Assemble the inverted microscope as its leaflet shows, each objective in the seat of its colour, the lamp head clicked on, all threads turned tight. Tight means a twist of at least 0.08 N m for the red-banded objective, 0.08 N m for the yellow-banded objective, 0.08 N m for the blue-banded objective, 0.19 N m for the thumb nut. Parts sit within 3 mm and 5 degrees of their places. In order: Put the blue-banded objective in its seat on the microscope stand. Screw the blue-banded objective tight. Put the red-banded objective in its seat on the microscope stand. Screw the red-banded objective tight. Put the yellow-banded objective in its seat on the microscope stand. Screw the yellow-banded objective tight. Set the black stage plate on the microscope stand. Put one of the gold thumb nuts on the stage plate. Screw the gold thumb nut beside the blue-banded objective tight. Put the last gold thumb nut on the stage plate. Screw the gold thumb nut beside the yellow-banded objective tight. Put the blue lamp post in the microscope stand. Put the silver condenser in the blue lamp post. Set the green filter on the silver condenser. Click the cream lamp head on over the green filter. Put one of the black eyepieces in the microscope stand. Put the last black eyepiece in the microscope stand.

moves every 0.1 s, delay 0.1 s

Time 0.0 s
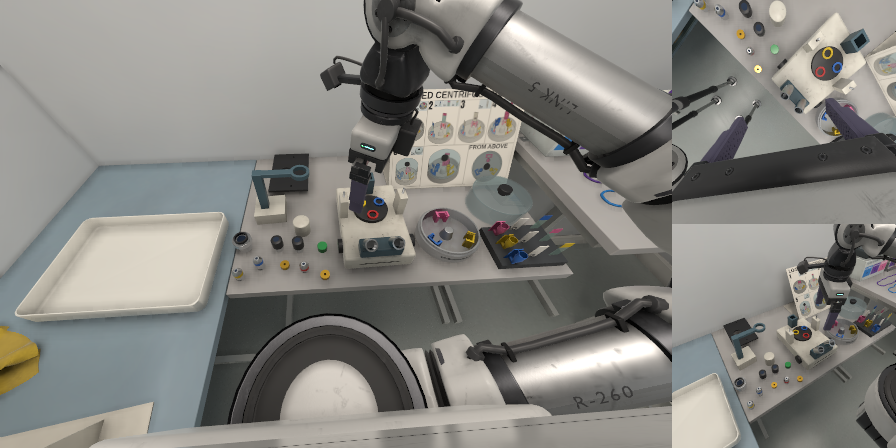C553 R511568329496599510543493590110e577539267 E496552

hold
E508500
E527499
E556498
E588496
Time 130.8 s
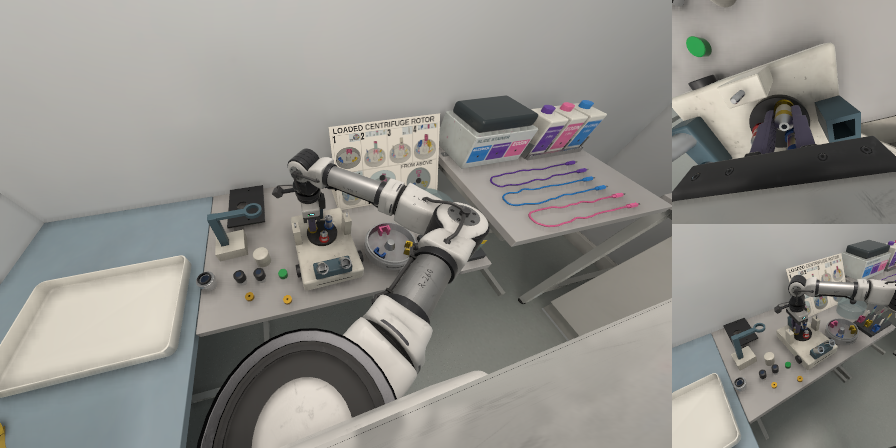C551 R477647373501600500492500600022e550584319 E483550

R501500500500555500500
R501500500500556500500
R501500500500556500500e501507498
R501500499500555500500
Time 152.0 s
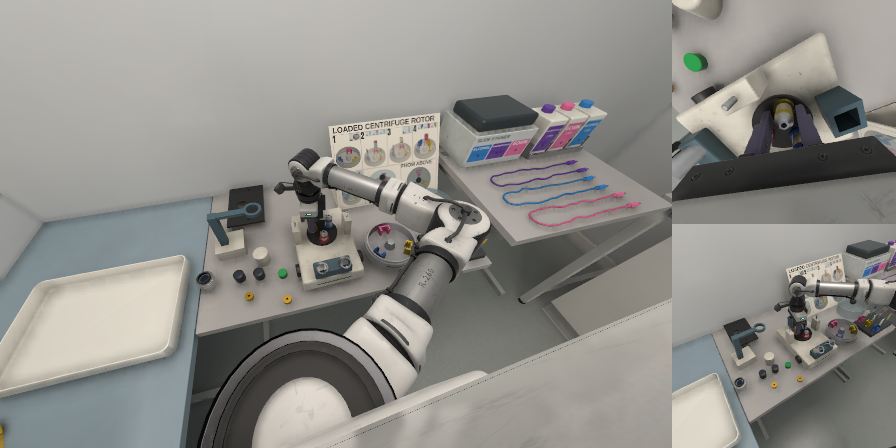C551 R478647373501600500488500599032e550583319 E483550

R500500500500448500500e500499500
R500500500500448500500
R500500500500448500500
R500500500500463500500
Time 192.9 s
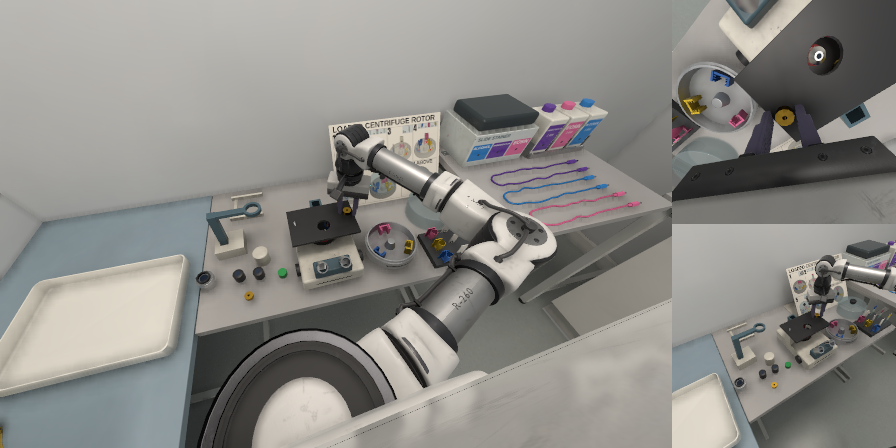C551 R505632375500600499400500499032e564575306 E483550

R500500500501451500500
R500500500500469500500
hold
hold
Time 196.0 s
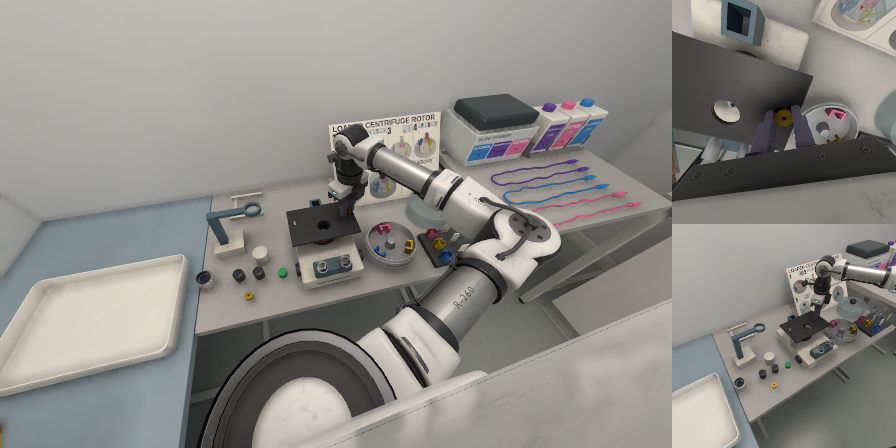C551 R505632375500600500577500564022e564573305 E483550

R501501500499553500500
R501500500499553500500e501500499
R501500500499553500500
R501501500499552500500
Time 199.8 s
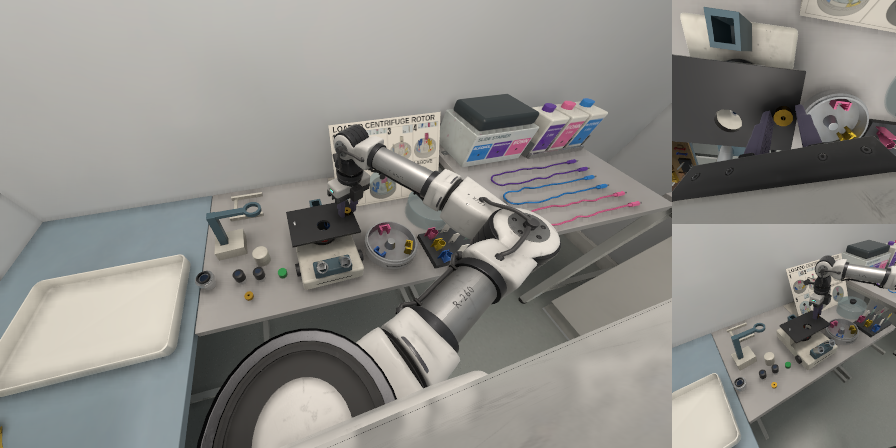C551 R505632375500600500568500573032e564574305 E483550

R500500500500444500500
R500500500500444500500
R500500500501445500500e501506499
R500500500501445501500
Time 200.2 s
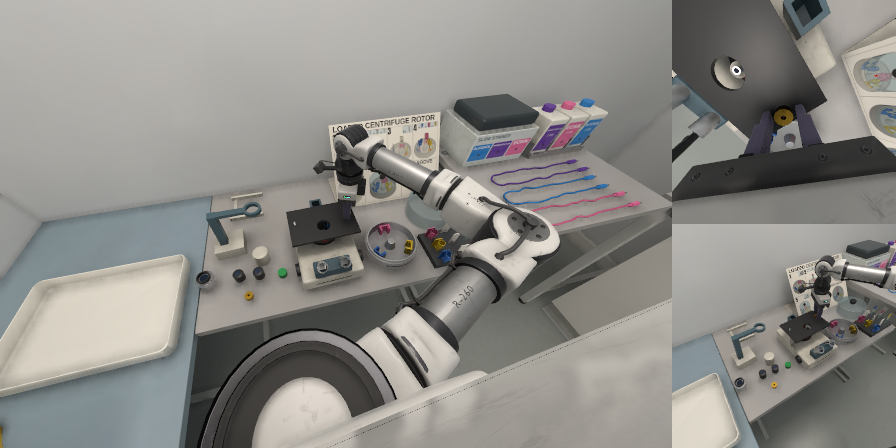C551 R505633375501600500492500600032e564575305 E483550

R500500500500444500500
R500500500500444500500
R500501500500444500500
R500501500500444500500
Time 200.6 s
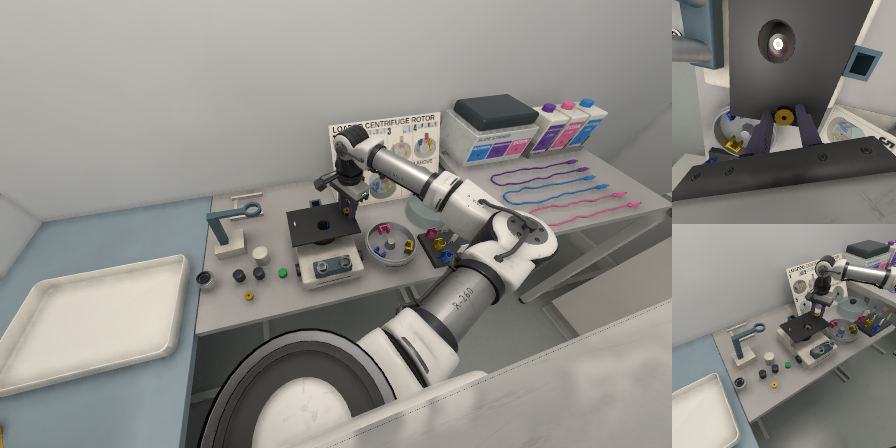C551 R505633375500600500427500569032e564575305 E483550

R500500500500444500500
R500500500500445500500
R500500500501445500500
R500500500501444500500
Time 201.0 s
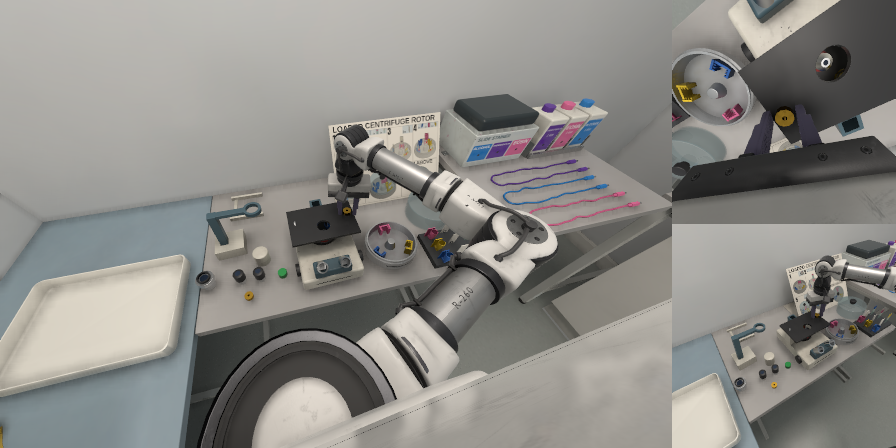C551 R505633375500600499400500493032e564575306 E483550

R500499500500456500500
R500500500500479500500
hold
hold
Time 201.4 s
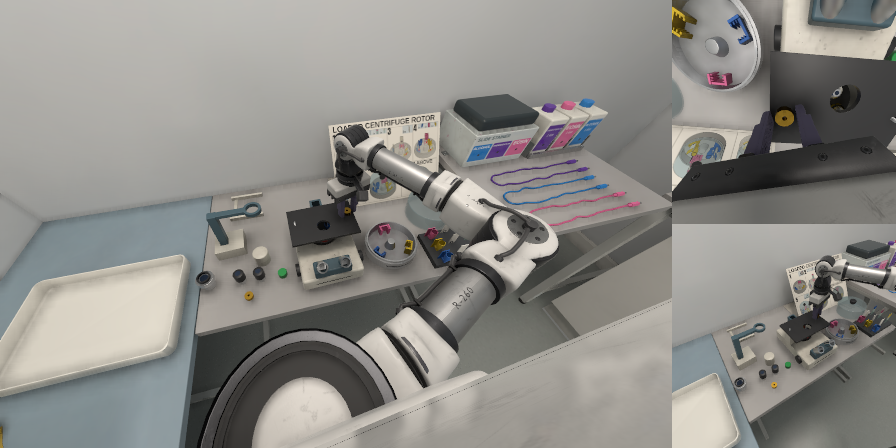C551 R505633375500600500416500446032e564575305 E483550

R500500500500500500500
hold
hold
R500500500500500500468
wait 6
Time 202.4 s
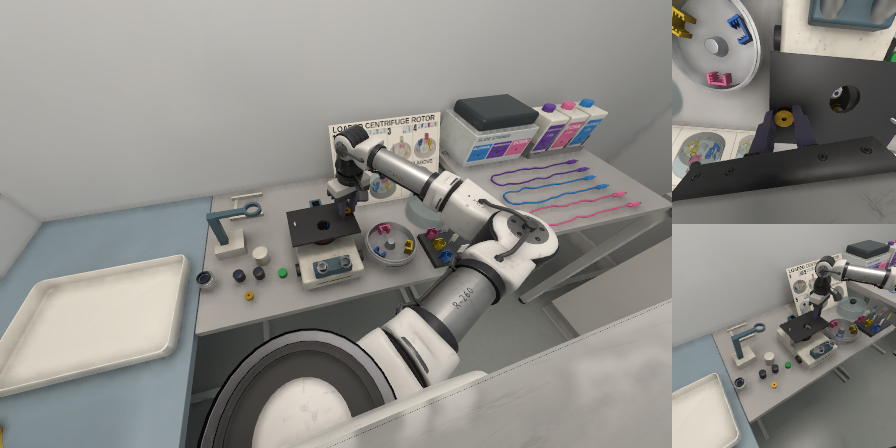C551 R505633375500600500416500446024e564575305 E483550

hold
R501500500500513500500
R501500500500535500500e500502500
R501500500500550500500
R501500500499555500500
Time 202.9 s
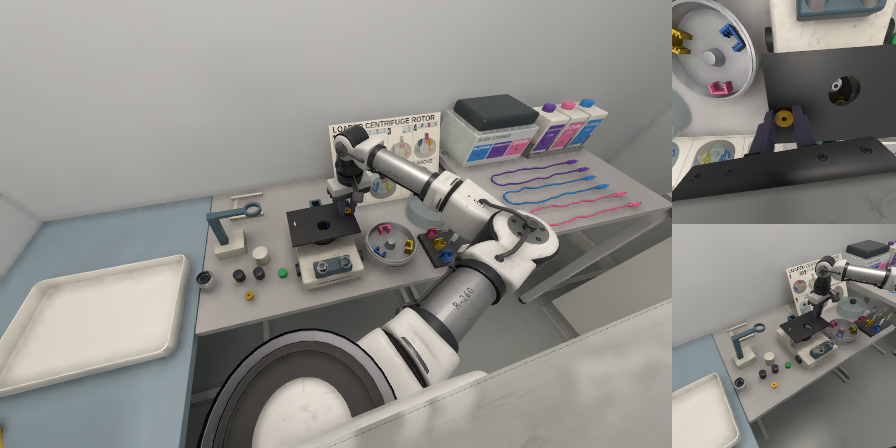C551 R505633375500600500406500467024e564575305 E483550

R501500500499556500500
R501500500499556500500e501501499
R501500500500557500500
R501500500500557500500
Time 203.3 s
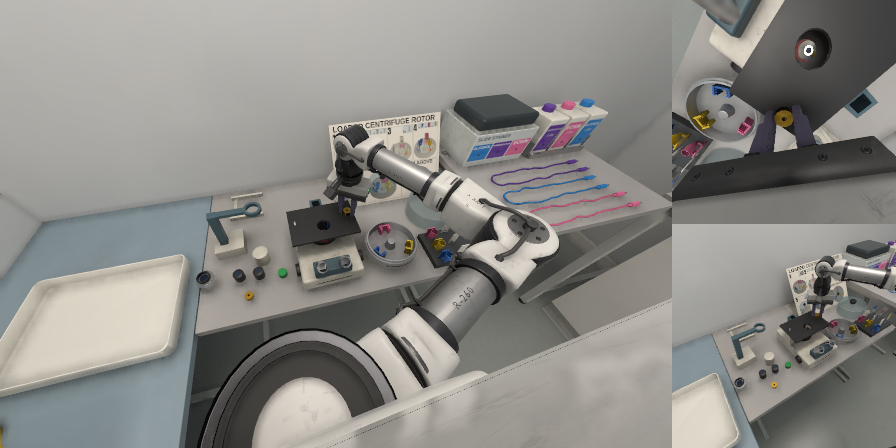C551 R505633375500600500411500546024e564575305 E483550

R501500500499556500500
R501500500499556500500e500500500
R501500500499556499500
R501500500499557499500
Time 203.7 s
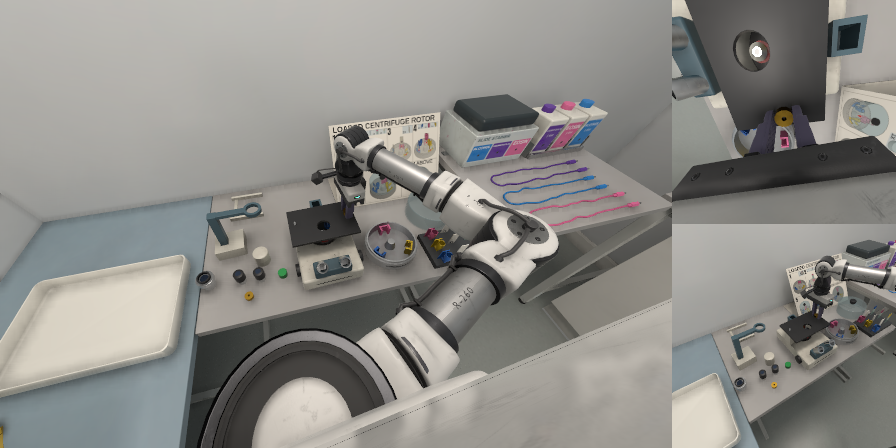C551 R505633375500600500475500597024e564575305 E483550

R501500500499557500500e500500500
R501500500500556500500
R501500500499556500500e501502499
R501500500499556500500
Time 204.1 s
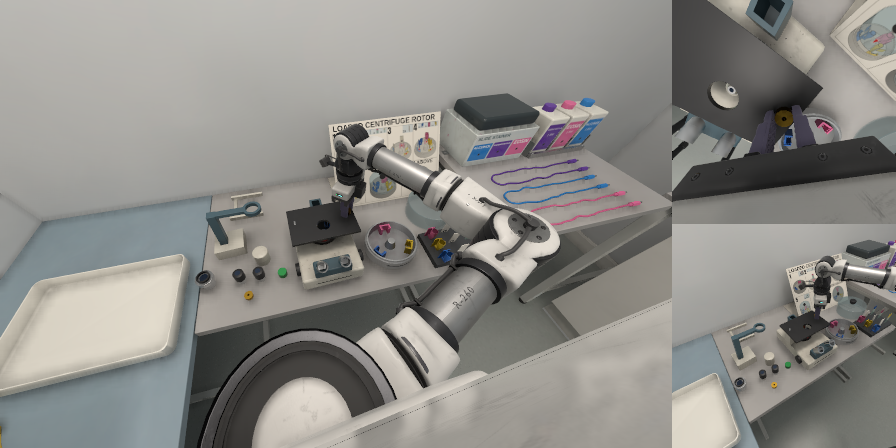C551 R505632375500600500554500584024e564574305 E483550

R501500499499556500500
R501500499499556500500
R501500499499556500500e500501500
R501500499499556500500
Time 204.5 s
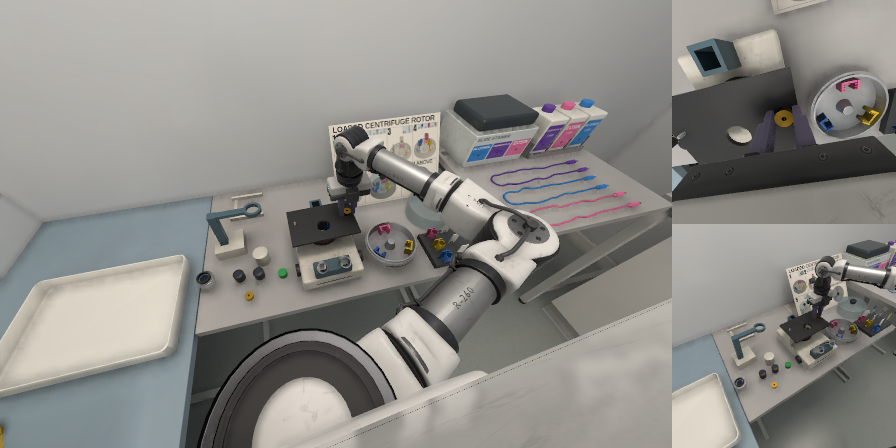C551 R505633375500600500599500516024e564574305 E483550

R501500499499556500500
R501500499499556500500
R501500499499557500500e500500500
R501500499499556500500
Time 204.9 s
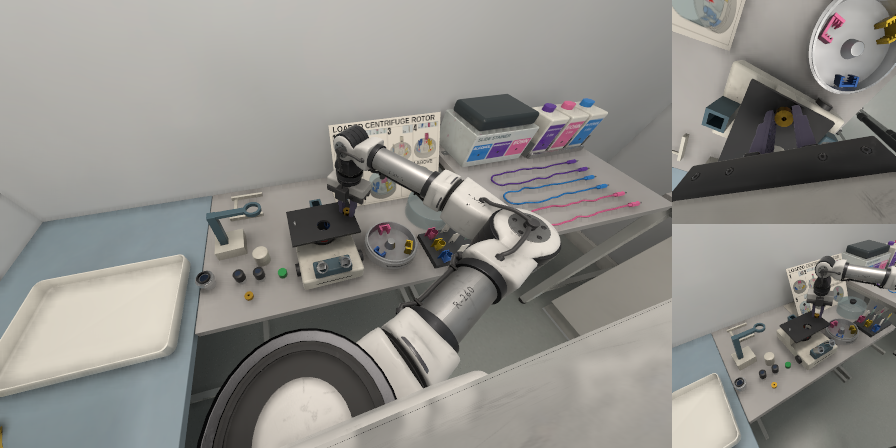C551 R505633375500600500571500430024e564574305 E483550

R501500500499556500500
R501500500499556500500e501500499
R500500500499556500500
R500500500499556500500
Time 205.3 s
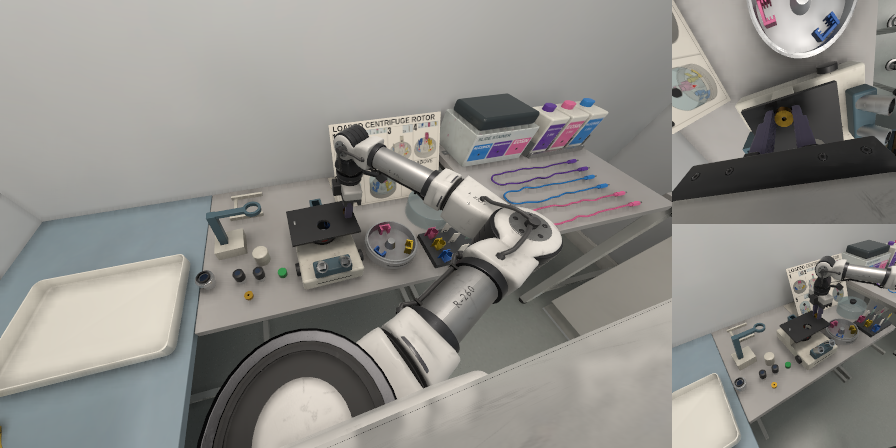C551 R505633375500600500507500400024e564574305 E483550

R500500500499544500500
R501500500499521500500
R501500500500506500500
hold
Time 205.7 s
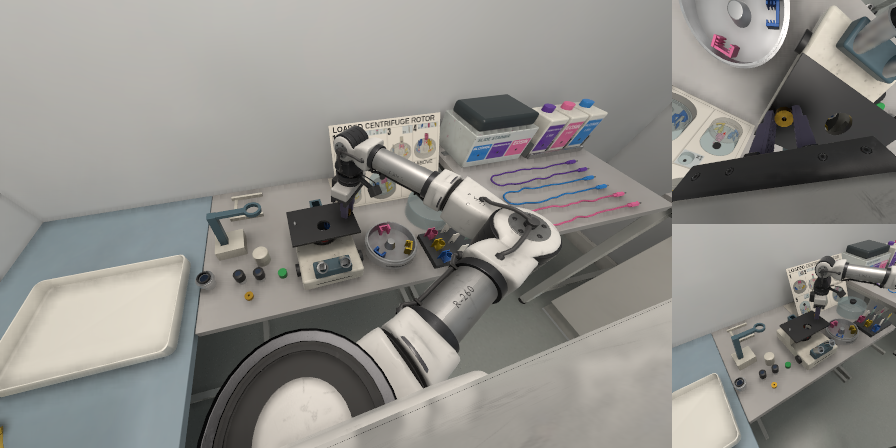C551 R505633375500600500448500414024e564573305 E483550

hold
R500500500500499500500
R500500500500499500510
R500500500500499500509
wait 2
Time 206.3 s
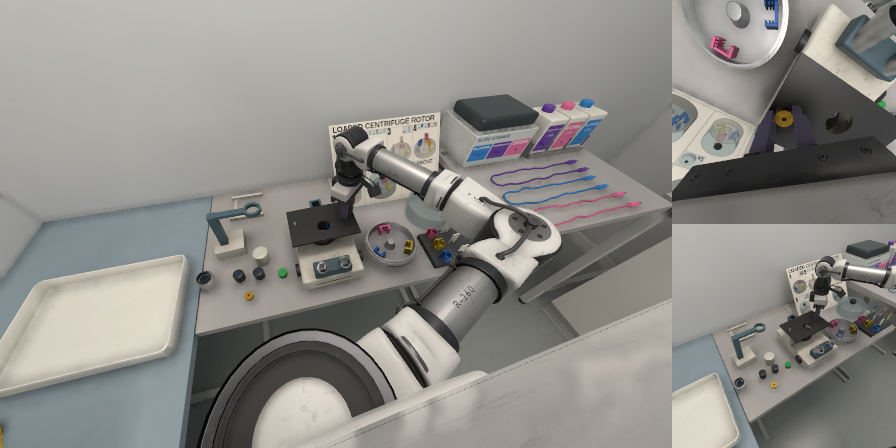C551 R505633375500600500448500414024e564573305 E483550

hold
hold
R500500500500488500500
R500500500500467500500
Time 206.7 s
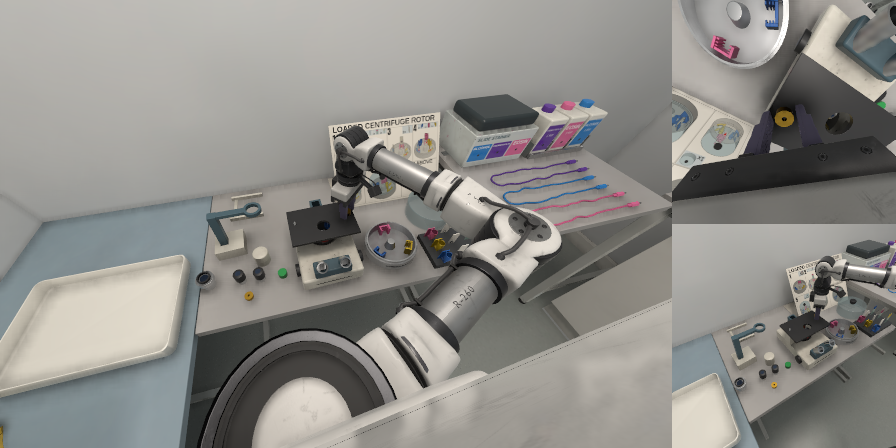C551 R505633375500600500454500411033e564573305 E483550

R500500500500453500500e501504499
R500500500500449500500
R500500500500448500500
R500499500501447500500
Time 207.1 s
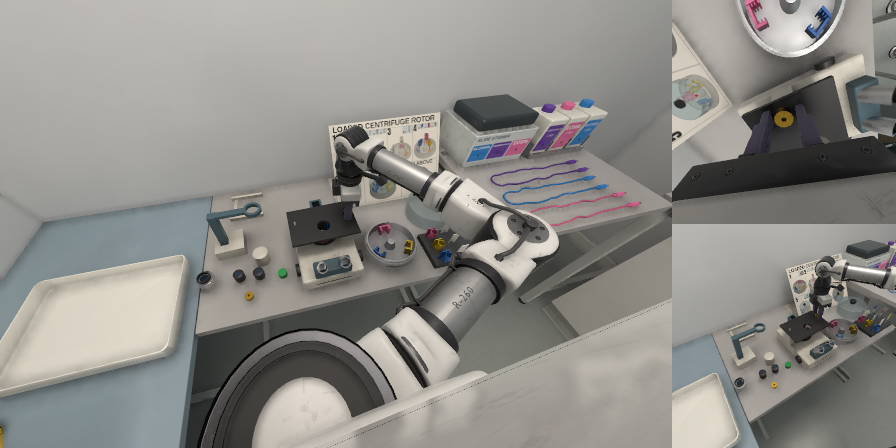C551 R505633375500600499516499401033e564574305 E483550

R500499500501447500500
R500500500500447500500
R500500500500447500500
R500500500501448500500
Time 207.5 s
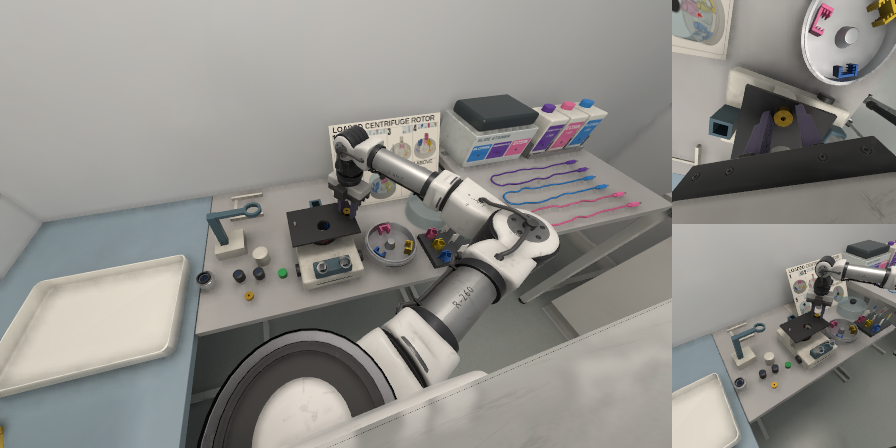C551 R505633375500600499581499442033e564574305 E483550

R500500500501448500500
R500500500500447500500e501504499
R500500500500447500500
R500500500500448500500
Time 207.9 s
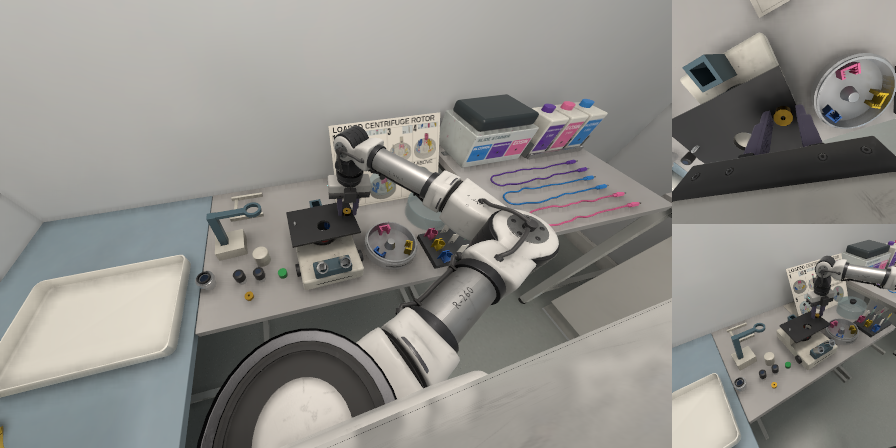C551 R505633375500600500599500517033e564575305 E483550

R500500500500448500500
R500500500500447500500
R500500500501447500500
R500500500501448500500
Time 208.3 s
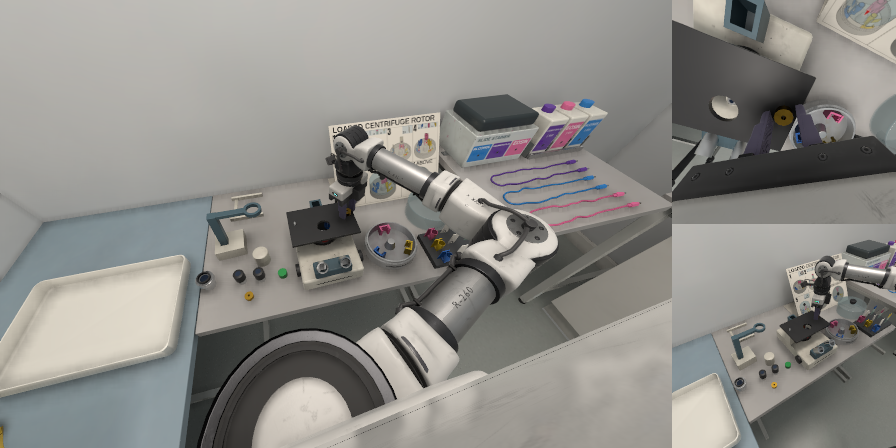C551 R505633374501600500550500587033e564575305 E483550

R500500500500460500500
R500500500500480500500
hold
hold
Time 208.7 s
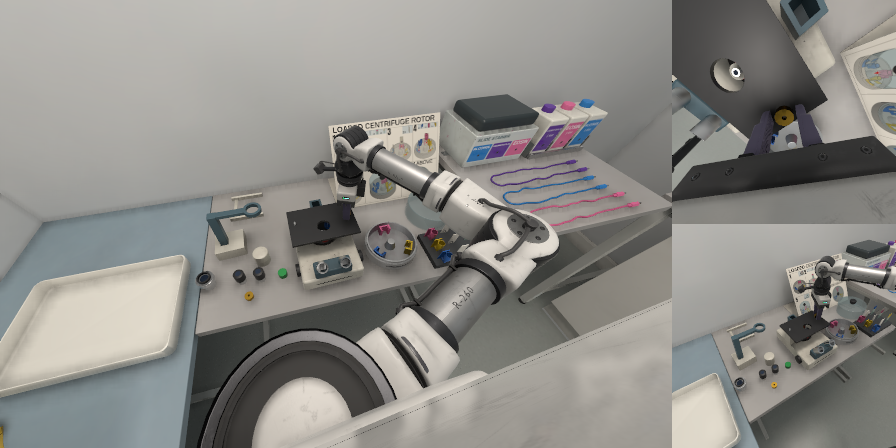C551 R505633374501600500515500599033e564574305 E483550

R500500501500500500467
hold
R500500500
hold
hold
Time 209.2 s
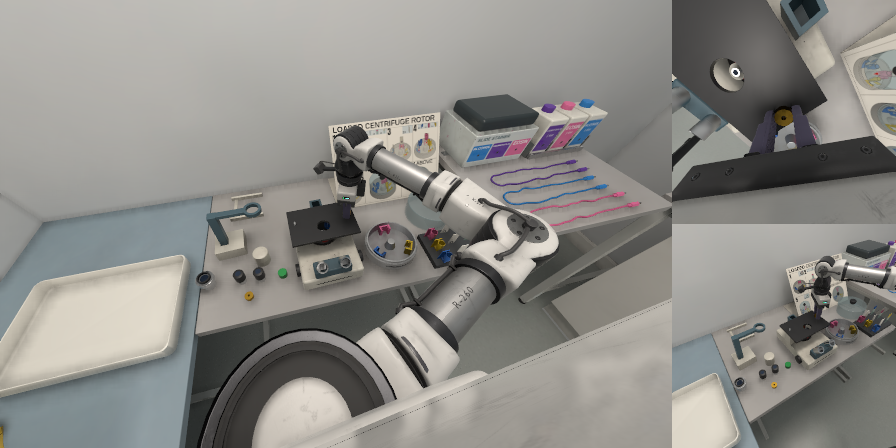C551 R505633375501600500515500599023e564574305 E483550

hold
R500500500500504500500
R500500500500522500500e501504499
R500500500500540500500
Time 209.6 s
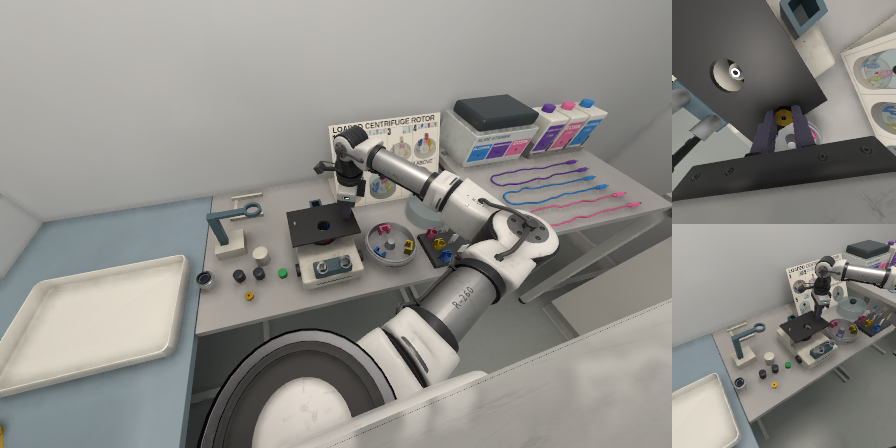C551 R505633375501600500521500598022e564575305 E483550

R500500500500549500500
R500500500499551500500
R500500500499551500500
R500500500500551500500
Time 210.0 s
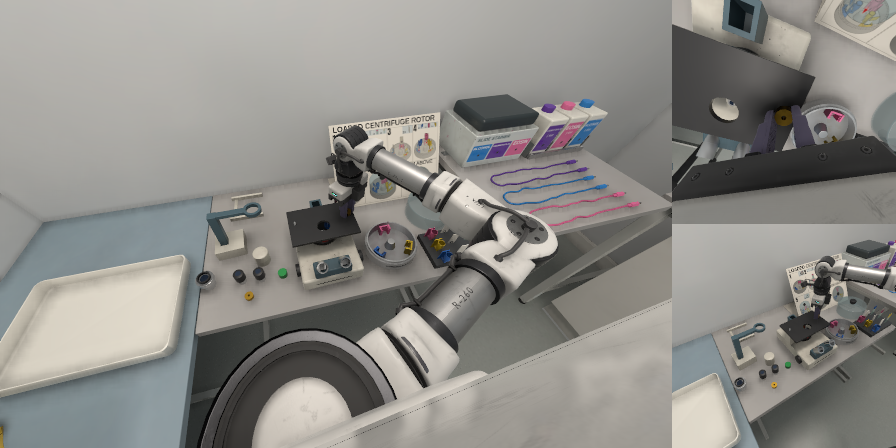C551 R505633375501600500574500567022e564575306 E483550

R501500500500552500500
R501500500500552500500e500503500
R501500501500552500500
R501500501500551500500
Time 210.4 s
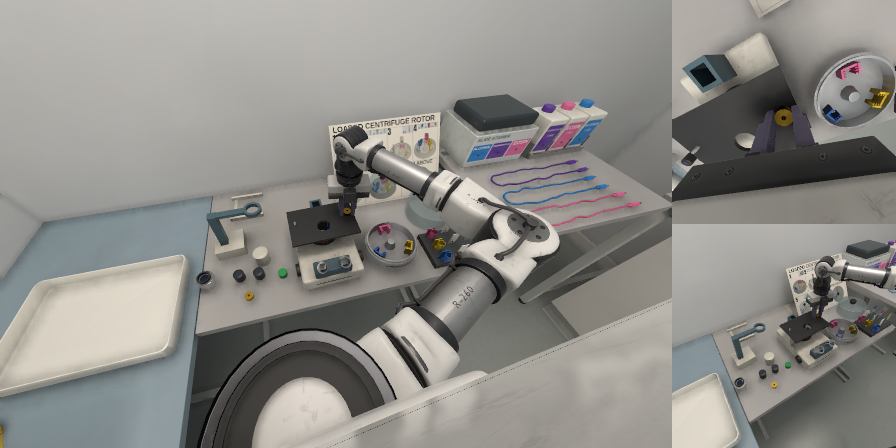C551 R505633375501600500600499496022e564574305 E483550

R501500500500551500500
R501500500500552500500
R501500500500552500500
R501500500500549501500e500502500
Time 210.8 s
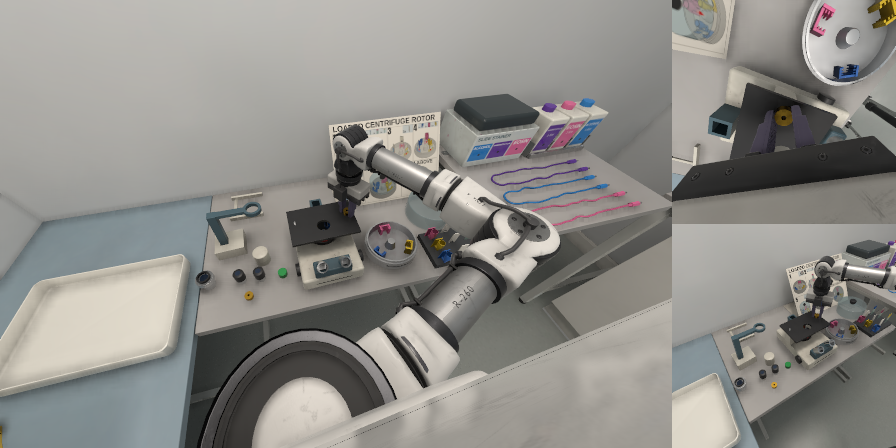C551 R505633375501600500562500422022e564573306 E483550

R501500500500537501500
R501500500500524500500
R502500500500518500500
R502500500499516500500
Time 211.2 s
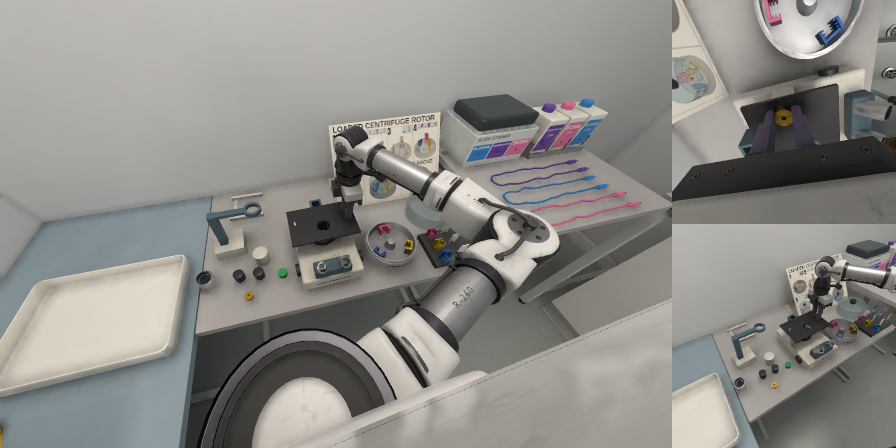C551 R505633375500600500518500402022e564574305 E483550

R502500500499511500500
hold
hold
R500500500500500500500
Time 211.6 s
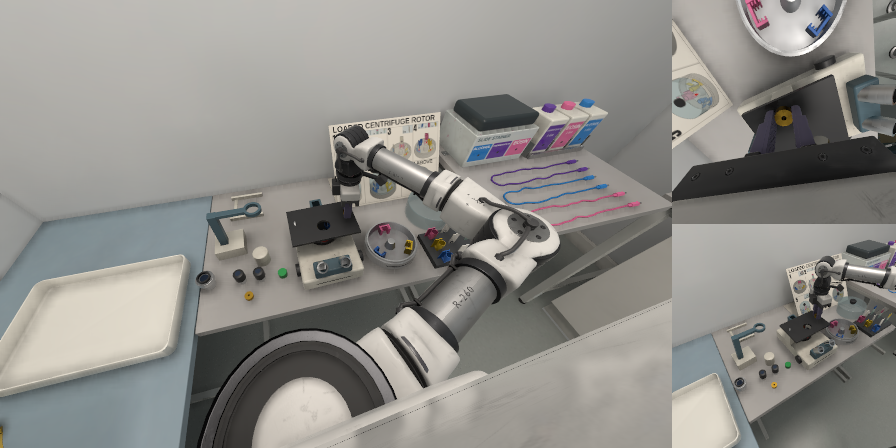C551 R505633375500600500506500400022e564574305 E483550

hold
hold
hold
R500500500500500500522
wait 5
